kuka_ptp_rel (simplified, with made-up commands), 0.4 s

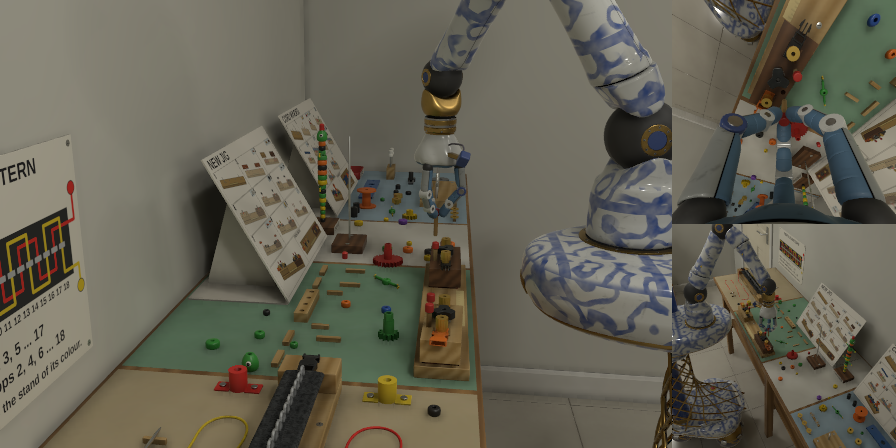R joints -10 25 -47 125 28 41 -56, 373 -186 147, 1 0 -100, 100 0 1, 7, tips 0 -11 146, 10 5 146, -11 6 146. Torso joints 566. Base. Camera 349 1173 503, 15 -95 -27, -99 -16 -1

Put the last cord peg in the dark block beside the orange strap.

PTP_REL {A1 0.57, A2 0.21, A3 0.42, A4 0.46, A5 0.50, A6 -0.66, A7 -0.70}
GRIP(0.0)
